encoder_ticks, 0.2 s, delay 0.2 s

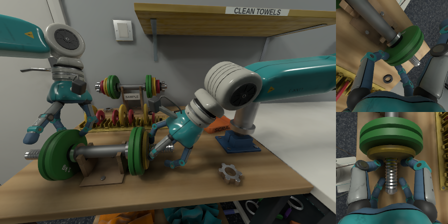R joints 58 50 -74 123 -128 50 -38, 386 -58 46, 24 56 -79, 66 -69 -29, 52, tips 0 -33 123, 33 0 123, 0 33 123, -32 0 123. L joints 77 35 -71 78 -84 99 -132, 460 150 88, -31 5 -95, -94 15 32, 126, tips 0 98 106, 17 0 122, 0 -99 106, -16 0 122. Torso joints 425. Base. Head -14 24. Camera 166 -23 253, 89 -22 -40, -25 -97 0
2703,2614,1212,3452,590,2616,1611,52,0,-33,123,33,0,123,0,33,123,-32,0,123,2923,2449,1244,2931,1093,3176,546,126,0,98,106,17,0,122,0,-99,106,-16,0,122,425,0,0,2048,1886,2319

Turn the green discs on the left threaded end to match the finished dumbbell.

2703,2614,1211,3452,591,2615,1611,52,0,-33,123,33,0,123,0,33,123,-33,0,123,2930,2350,1219,2714,1125,3240,436,126,0,99,104,7,0,117,0,-98,106,-5,0,116,425,0,0,2048,1887,2319
